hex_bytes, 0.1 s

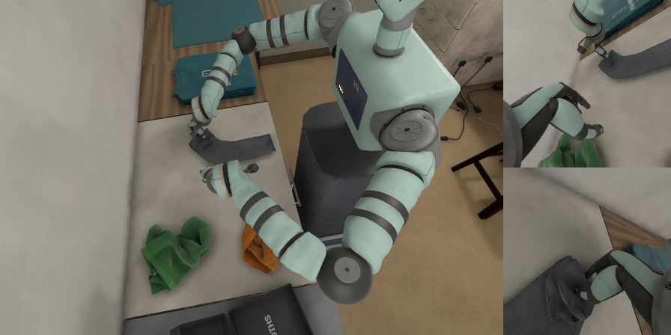R -233 803 617, 15 98 -13, -75 19 64, 3, tips 13 28 102, 14 50 103, 5 37 58. L -141 687 349, 0 100 0, 76 1 -65, 22, tips 13 -15 104, 13 -64 105, 6 -36 62. Base. Camera 1648, -4 86 51, 100 5 0

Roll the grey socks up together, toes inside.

8037F580281C800800FFF7F88197FE8008008008008007F4800800800800800800B98800800800800800800800800800800800800
